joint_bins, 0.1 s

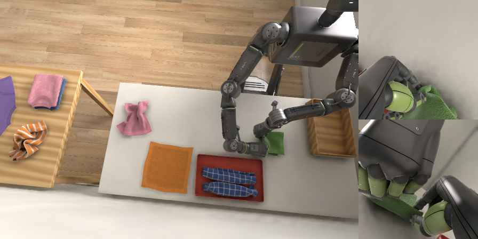R joints 56 29 -56 43 139 -80 -99, 557 -127 32, 0 66 -75, 0 75 66, 0, tips 14 35 124, 16 54 126, 7 45 63, -10 43 56, -22 42 51. L joints 82 -15 -95 59 74 -79 -23, 475 -128 32, 24 57 -79, 0 81 58, 0, tips 15 -39 124, 16 -56 125, 7 -45 63, -10 -43 56, -22 -41 51. Torso joints 370. Base. Camera 765 -585 1125, -29 -3 -96, -10 99 0

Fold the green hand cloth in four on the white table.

127 126 130 122 130 123 125 0 128 128 128 128 128 128 128 128 128 128 128 128 128 128 128 126 127 130 127 125 127 127 0 128 128 128 128 128 128 128 128 128 128 128 128 128 128 128 128 128 128 128
